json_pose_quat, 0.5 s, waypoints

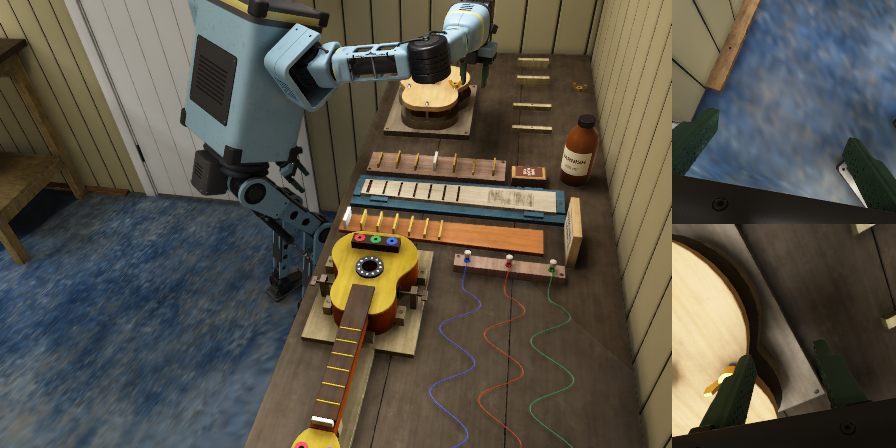R 499 -438 999, 0 0 -100, 40 -92 0, 52. L 259 272 361, 38 -36 -85, -70 -72 -1, 110. Base. Camera -680 -1447 1825, 40 63 -66, 79 -60 -10
{"right": {"position": [0.499, -0.438, 0.999], "rotation": [0.000, -0.979, -0.202, -0.002], "gripper": 0.052}, "left": {"position": [0.259, 0.272, 0.361], "rotation": [0.098, 0.891, -0.363, 0.255], "gripper": 0.110}, "base": [0.000, 0.000, 0.000]}

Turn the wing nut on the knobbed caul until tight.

{"right": {"position": [0.466, -0.432, 0.999], "rotation": [-0.002, -0.936, -0.352, 0.001], "gripper": 0.051}, "left": {"position": [0.260, 0.273, 0.362]}, "base": [-0.001, 0.000, 0.000]}
